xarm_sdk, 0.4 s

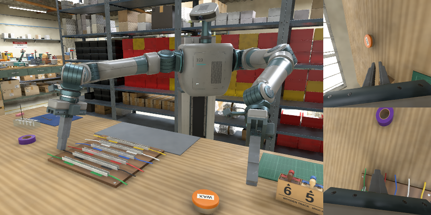R 584 -689 20, 15 -22 -96, -77 58 -25, 0. L 910 -147 43, 67 -38 -64, -56 32 -77, 13. Camera 1369 -420 350, -96 11 -25, 12 99 -1
right.set_servo_cartesian([583.5, -689.3, 20.2, -165.3, -5.1, -128.3])
right.set_gripper_position(0)
left.set_servo_cartesian([909.5, -146.9, 42.8, -130.0, 0.0, -119.4])
left.set_gripper_position(86)

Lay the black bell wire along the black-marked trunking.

right.set_servo_cartesian([583.4, -689.3, 20.3, -164.9, -5.3, -128.4])
right.set_gripper_position(114)
left.set_servo_cartesian([909.7, -146.8, 42.7, -130.1, 0.0, -119.4])
